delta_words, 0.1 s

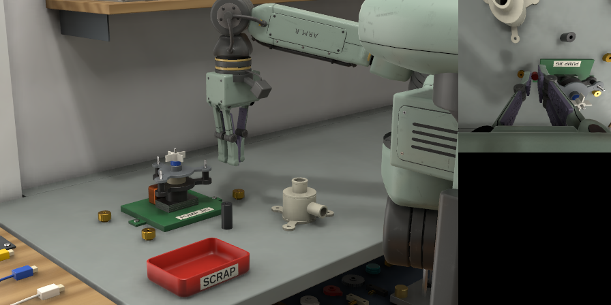R 4 339 1210, 0 100 0, -76 0 -65, 11. Camera 444, 0 27 96, 100 1 0

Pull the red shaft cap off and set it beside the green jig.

R right 25 down 45 away 5 tipaway 0 close 11
